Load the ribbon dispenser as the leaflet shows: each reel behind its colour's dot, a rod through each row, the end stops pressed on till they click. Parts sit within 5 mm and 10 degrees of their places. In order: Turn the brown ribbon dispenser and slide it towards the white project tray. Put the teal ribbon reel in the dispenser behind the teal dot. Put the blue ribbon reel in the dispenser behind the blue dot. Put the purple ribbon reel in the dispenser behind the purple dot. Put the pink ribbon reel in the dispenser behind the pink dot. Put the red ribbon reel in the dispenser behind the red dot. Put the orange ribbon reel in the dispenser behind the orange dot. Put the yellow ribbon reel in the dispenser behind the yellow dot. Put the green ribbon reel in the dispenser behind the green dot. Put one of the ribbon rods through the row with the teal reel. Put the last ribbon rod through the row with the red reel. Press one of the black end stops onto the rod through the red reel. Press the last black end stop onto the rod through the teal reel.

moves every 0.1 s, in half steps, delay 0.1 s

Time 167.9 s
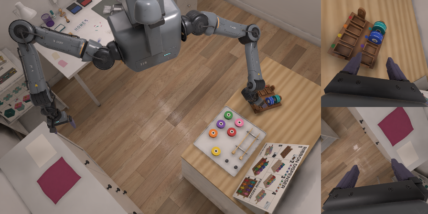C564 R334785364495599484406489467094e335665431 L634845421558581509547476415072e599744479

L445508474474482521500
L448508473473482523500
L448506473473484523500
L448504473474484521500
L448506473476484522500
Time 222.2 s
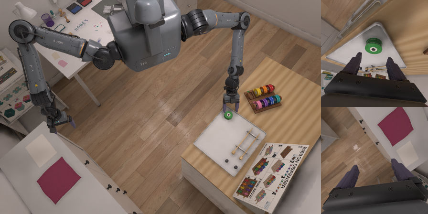C564 R334785364495599484406489467094e335665431 L584853410503583445600499504071e590745506

hold
hold
hold
L500506500
L501514498
L499528494
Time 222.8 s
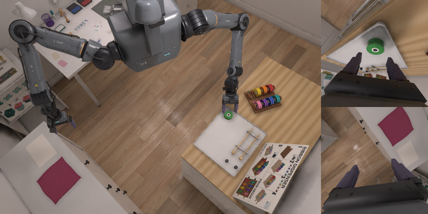C564 R334785364495599484406489467094e335665431 L584854410503583444600500504071e590747506

L500538493
L498540492
L500536493500500500494
L501524496
L501512498
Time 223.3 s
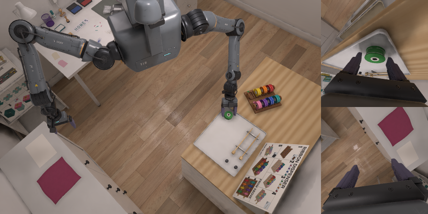C564 R334785364495599484406489467094e335665431 L583864408502583444600500504071e585755504

hold
L500500500500500500494
hold
L500500500500500500494
hold
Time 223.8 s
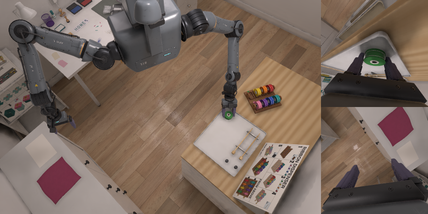C564 R334785364495599484406489467094e335665431 L583865408502583444600500504059e584756503

hold
L500496500501500498500
L498488499502502497494
L497466498504504493500
L498446496506506487500
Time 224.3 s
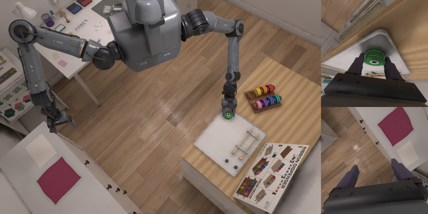C564 R334785364495599484406489467094e335665431 L583863408503584445600498503057e585756503

L501436498510510480500
L502436504514512475500
L513454513516514475500
L522476521519516474500
L527488525520516473500
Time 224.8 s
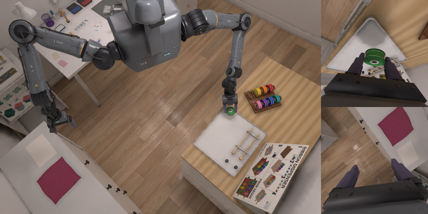C564 R334785364495599484406489467094e335665431 L585848409516588455597478491057e592745503

L527492527522516474500
L529494529523516476500
L530496527523518476500
L530496527524518475500
L531496525525516476500
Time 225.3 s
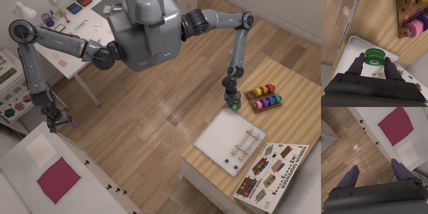C564 R334785364495599484406489467094e335665431 L593846417531590470586460469057e595741501

L530496524526516479500
L529496521526518479500
L531496522527518477500
L529494521526516479500
L529494521526516479500
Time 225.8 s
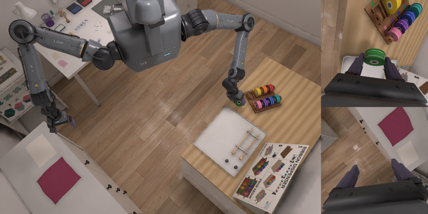C564 R334785364495599484406489467094e335665431 L601845423547587485569454444057e595742499

L529492521528516480500
L527492520529516481500
L527492520529514481500
L527492520529514481500
L526492522531514482500
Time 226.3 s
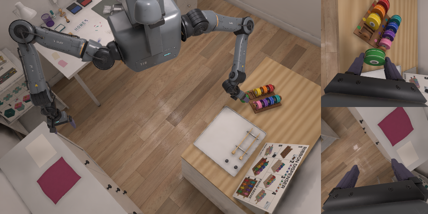C564 R334785364495599484406489467094e335665431 L609843429561579500551460423057e595745496

L526492522531514482500
L526492522531512485500
L526492522533512486500
L527494525533512486500
L534500529530510486500
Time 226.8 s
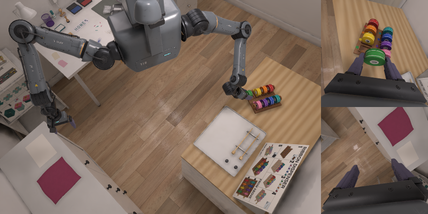C564 R334785364495599484406489467094e335665431 L617841436573567513535480408057e592751494

L539506535529508488500
L544510538524506492500
L542514535518502495500
L528512523509500497500
L511508512
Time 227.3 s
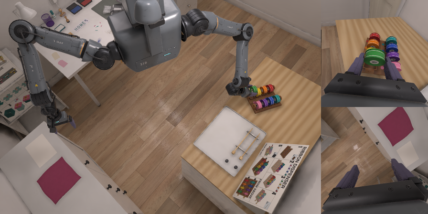C564 R334785364495599484406489467094e335665431 L628843445580556523529499404057e594750490

L504502505502502501500
L502500501
L501500498500500500500
hold
L500500500
L500508500
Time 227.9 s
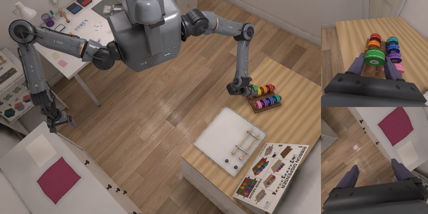C564 R334785364495599484406489467094e335665431 L628844446580556523528500404057e595749489

L499520502
L497542501499500497500
L499560502
L498558499
L500542500500502500515
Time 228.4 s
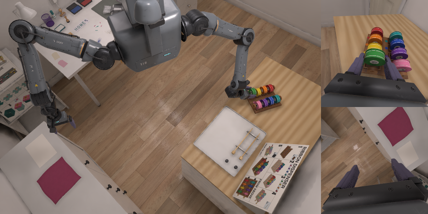C564 R334785364494599484406489467094e335665431 L628854446580555524528500404057e594752483

L500526500
L500512500
L500504500
hold
hold
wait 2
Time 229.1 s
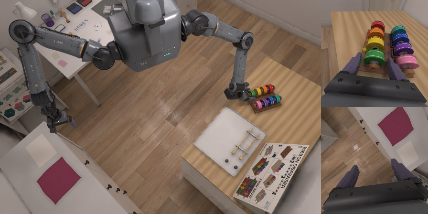C564 R334785364495599484406489467094e335665431 L628859446581555523527500404072e594754479

R504502501501500498460 L500498500
R513506502501502496460 L496492499
R536516504501504491460 L489476498501502503500
R559528508502506487500 L483460496502504504500
R583540511503508481500 L481446497505508508500
R598546511505510477460 L476440496505512510500
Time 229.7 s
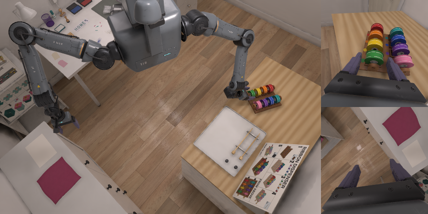C564 R342788365501599485405496470078e334667429 L626854445580556522526501403072e594752482

R604548513506512476500 L478448500506518513500
R604548513508512477500e479548467 L479464503507522519494
R604546513510512478500 L480476509507526522500
R602546512510512480500 L481486511507528522500
R601546513514512483500 L480490516507530522500
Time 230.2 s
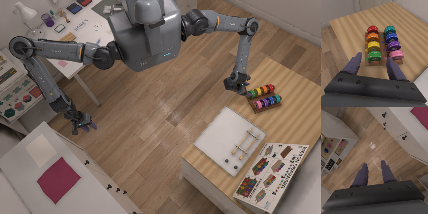C564 R370802369521597490404519481038e329679420 L620842446574567511507509401072e600739491

R601544513515512484500 L479492517506532523500
R604544513516514487500 L477492516505532522494
R601544513517514489500 L475492517504532519500
R601544513518514490500 L474494519503534517494
R601544513520514491500 L471494522502536516500
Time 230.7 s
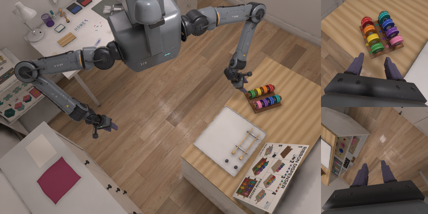C564 R398814373534594501406534497038e328697401 L613839450560580496475513404060e603720497

R602542512520514494500 L469496522502536516494
R599542512521514497500 L466496526501536513500
R601542513522514500500 L464498526501536510494
R600540515521514501500e562584431 L460500531502536508500
R599540512521512501500 L458502532500538507494
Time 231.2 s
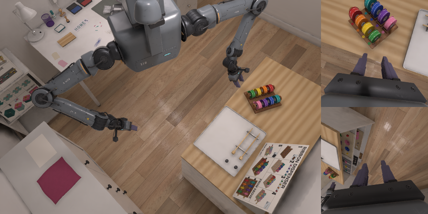C564 R427826376539591515409537518038e338723381 L604838457545587480443510419042e602710501

R598540511521512504500 L454502534498538506500
R600540515520512506500 L450504537498538503497
R600540515519510508500 L449504538498538503500
R599540517518510509500 L442506541498538503500
R600538515517510511500 L441506543497538501500
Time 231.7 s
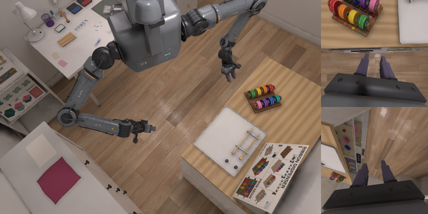C564 R454838381538588528410527535038e361745365 L591839467530589465417506444033e602708503

R599538517517508511500 L435508544496538499500
R599538517516508513500 L433508544496538499500
R598538519515508514500 L429508547497538501500
R594536516513506513500 L426506547497538501500
R581532515511504512500e610520503 L423506548496536499500
